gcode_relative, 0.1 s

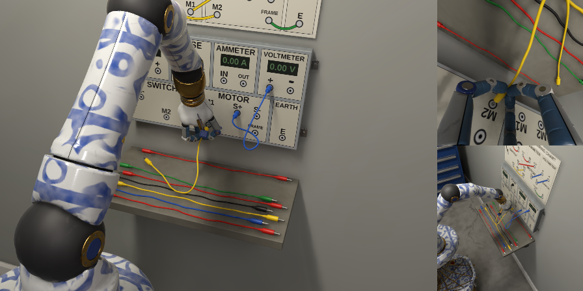R 664 19 941, 42 0 -91, -5 100 -2, 2, tips 0 -13 133, 1 1 134, -10 6 132. Base. Camera -290 -312 1456, 85 25 -47, 30 -95 5

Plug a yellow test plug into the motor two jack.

G91 G1 X1.7 Y0.7 Z-0.3 A0.0 B0.0 C0.0 S0.1
